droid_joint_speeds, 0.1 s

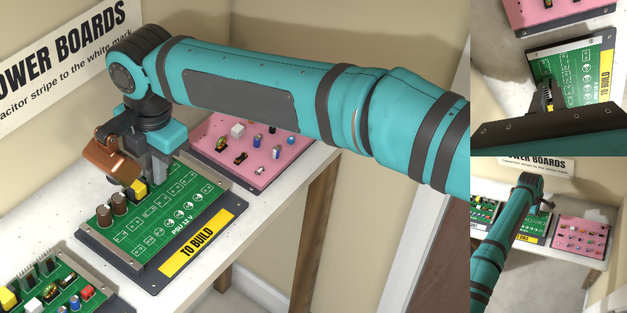R joints -8 15 93 0 71 -90, 791 100 30, 0 0 -100, -99 -14 1, 13. Camera 174 539 873, 48 -48 -73, -68 -73 3

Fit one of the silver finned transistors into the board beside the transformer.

[-0.01, -0.02, 0.02, -0.02, -0.07, 0.00, 0.74]
